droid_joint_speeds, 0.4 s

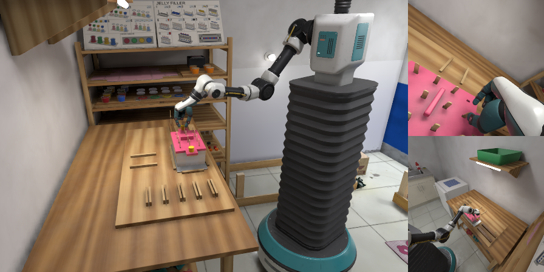R joints 30 10 72 -8 -65 28, 610 -361 149, 8 0 -100, 87 -48 7, 8, tips 15 30 124, 15 63 125, 7 44 74, -10 40 66, -22 39 60. Torso joints 455. Base. Camera 1268 723 630, -54 -74 -39, -81 59 -2

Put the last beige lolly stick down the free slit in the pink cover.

[-0.08, 0.44, 0.07, 0.47, -0.04, -0.19, 0.92, 0.000, 0.000, 0.000, 0.000, 0.000, 0.000, 0.000, 0.000, 0.000, 0.000, 0.000, 0.000, 0.000, 0.000, 0.000, 0.000, 0.000, 0.000, 0.000]
